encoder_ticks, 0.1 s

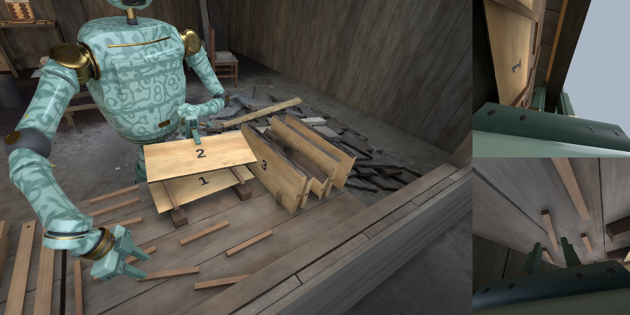R joints 58 48 -55 54 114 -72 141, 601 -403 74, 34 40 -85, -76 64 -1, 38. L joints 26 26 -75 125 -26 -67 -1, 401 -23 172, 87 -46 -15, 14 -5 99, 20. Torso joints 357. Base. Camera 965 -480 671, -50 61 -61, 76 65 3
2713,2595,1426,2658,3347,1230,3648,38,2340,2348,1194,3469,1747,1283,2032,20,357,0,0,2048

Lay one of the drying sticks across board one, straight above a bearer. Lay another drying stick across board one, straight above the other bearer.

2712,2595,1426,2659,3346,1231,3647,38,2273,2291,1173,3347,1521,1288,2169,0,358,0,0,2048
